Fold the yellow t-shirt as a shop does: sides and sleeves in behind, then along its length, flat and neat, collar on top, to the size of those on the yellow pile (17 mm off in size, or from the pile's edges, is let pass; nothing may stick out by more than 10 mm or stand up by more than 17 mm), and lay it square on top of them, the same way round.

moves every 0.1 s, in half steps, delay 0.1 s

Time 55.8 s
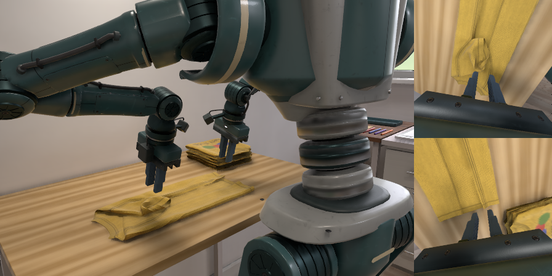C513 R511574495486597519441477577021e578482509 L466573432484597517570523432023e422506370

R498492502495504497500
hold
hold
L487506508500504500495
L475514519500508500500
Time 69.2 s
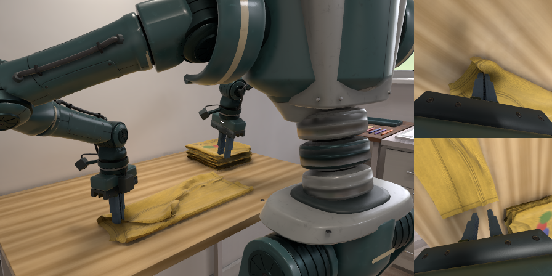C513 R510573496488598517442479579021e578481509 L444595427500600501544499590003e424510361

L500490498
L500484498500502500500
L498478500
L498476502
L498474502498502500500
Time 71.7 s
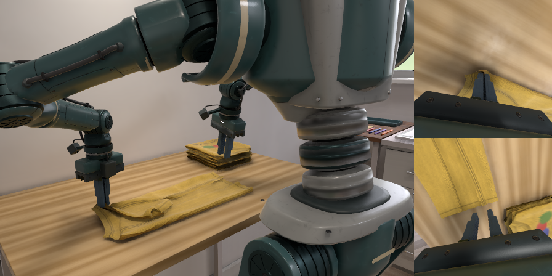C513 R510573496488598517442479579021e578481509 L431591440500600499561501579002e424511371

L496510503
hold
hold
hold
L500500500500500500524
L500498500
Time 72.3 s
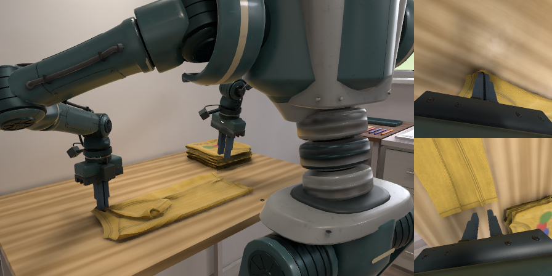C513 R510573496488598517442479579021e578481509 L430593441500600499562501578002e424512371

hold
hold
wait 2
L498500500
L498498500
L498496498
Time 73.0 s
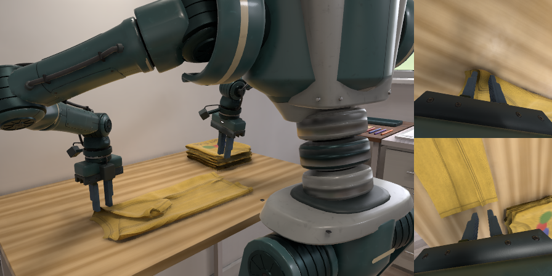C513 R510573496488598517442479579021e578481509 L430593441500600499562501578026e424512371

L497494496
L497490496
L495484495
L497478494
L501470496
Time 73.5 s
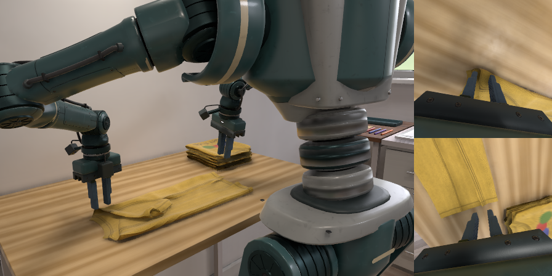C513 R510573496488598517442479579021e578481509 L429590440500600499562501578026e423510369

L506466497500502500500e495480493
L510466500500504500500
L518470501500506500500
L525472503500506500500
L531472504500506500500
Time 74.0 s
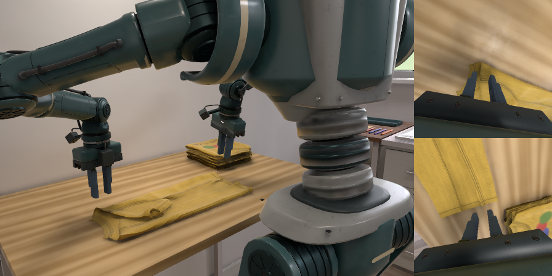C513 R510573496488598517442479579021e578481509 L432581440500600500565500576026e422506368

L538472509502506500500
L543474510502508500500
L547478512500508500500
L551480513500508500500
L558482516500508500500
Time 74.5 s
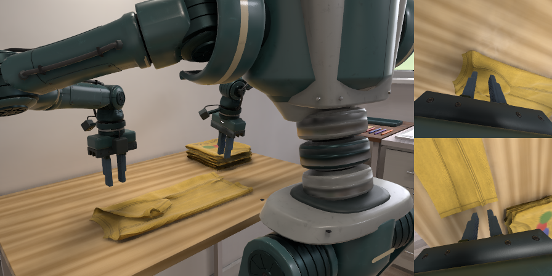C513 R510573496488598517442479579021e578481509 L443575442500600500569500572026e422507372

L560484517500508500500
L558488518500508500500
L550490515500506500500
L543492512500504498500e504502532
L534494510500504498500
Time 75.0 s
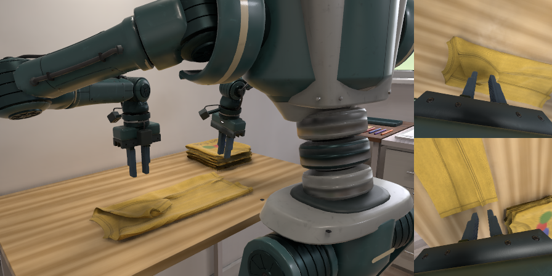C513 R510573496488598517442479579021e578481509 L457571446500600500574500568026e423509380

L528496509
L520498507500502500500
hold
hold
hold
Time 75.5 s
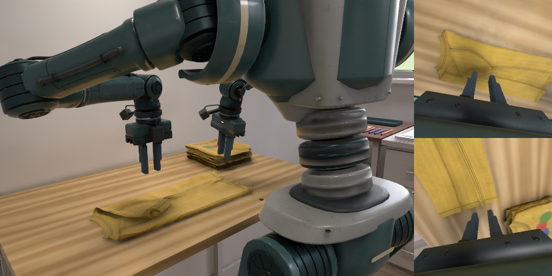C513 R510573496488598517442479579021e578481509 L462570448500600500575500566026e424509383

B500499503
B499496512
B499493525
B499489539
B499485551
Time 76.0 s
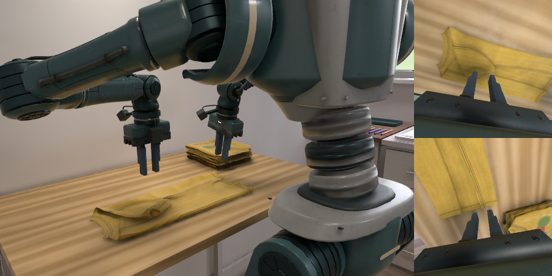C513 R506573494487598516437479575021e573481512 L461570443500600500571500571026e427509376

B498482561
B498480569
B499479575
B499477578
B499477579
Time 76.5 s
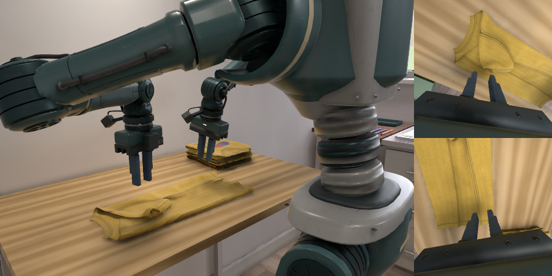C513 R491573484483598512420479557021e551481518 L460570424500600501551500586026e444509351

B498478577
B498480572
B498481566
B499483557
B499487546
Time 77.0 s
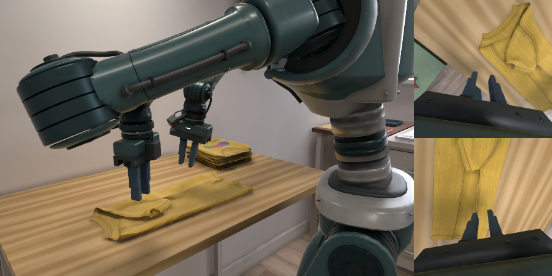C513 R479573472481598508409479535021e529481519 L465570405500600501527500596026e467509330

B499491534
B500494521
hold
hold
hold
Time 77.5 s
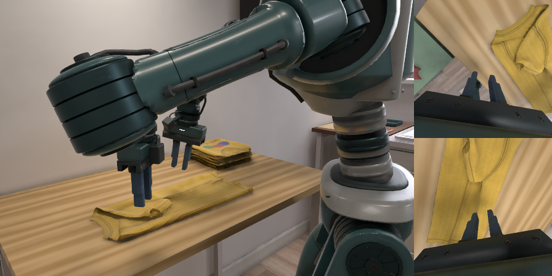C513 R477573468480598506406479529021e523481519 L466570401500600500521500598026e474509326

hold
hold
hold
R503500504500504500526 L503500504500502500521
R503500508500510498500 L507500507
R506500513500516498500 L510500512500504500500
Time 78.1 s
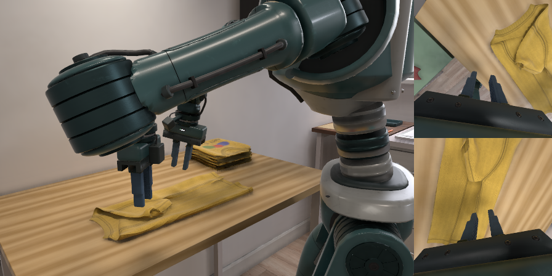C513 R477573469481598507407480532033e523481519 L467570401500600500522500598038e474510327

R509500517500520498500 L515500517500506502500
R512500522499526496500 L519500523500508502500
R513500526497530496500 L521502527500510502500
R513500526497534496500 L524502528500510502500
R515500526499534496500 L526502530500510502500
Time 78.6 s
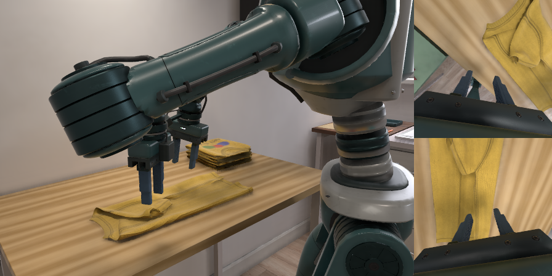C513 R480573474485598509417483553047e526482523 L472571407498600501529500596047e472512332

R513500526499534496500 L526500530500510500500
R513500524497534496500 L524500532500512500500
R513500524497534496500 L524502532500512502500
R515500524499534496500 L526502532500510502500
R515500524499534496500e510494508 L527502534500510502500
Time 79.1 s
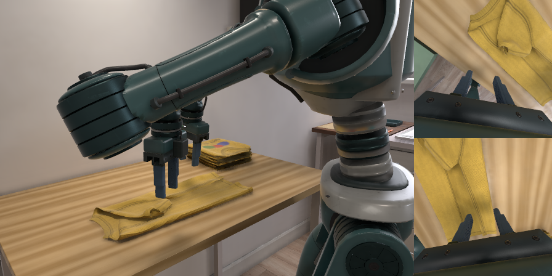C513 R484573481492599511437486576047e530483526 L478571416497600501538500592047e470515340

R512500522499534496500 L527502534500510502500
R512500520499534496500 L527502534500510502500
R513502518499534494500 L527502536502510500500
R513500518497534494500 L527502536502510500500
R513500518497534496500 L527502536500510502500
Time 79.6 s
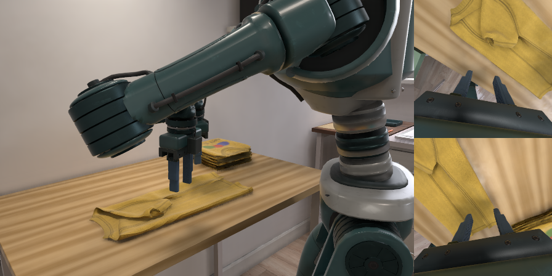C513 R487573486499599511463490592047e532483528 L485571425497600502546499589047e469517351

R513500516499534496500 L527502536500510502500
R513502514499534496500 L527502538500512502500e496504545
R512502512498534498500 L527504538500510502500e498506545
R514502512498534498500 L529504537500510502500e500506545
R512502512498532498500 L529506537502510500500
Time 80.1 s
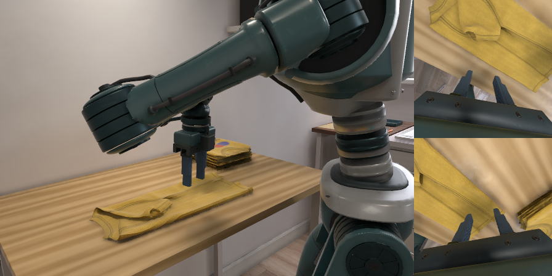C513 R490573490505600508493492599047e536484531 L493572434495600503554500584047e469519363

R512504510498532500500 L528506540502510500500
R512506510496532501500 L530508541500510500500
R514508510496532501500 L530510541500510502500
R512510510496532499500e514504510 L530512541500510502500
R512510510498532498500e512502508 L528514542502510500500
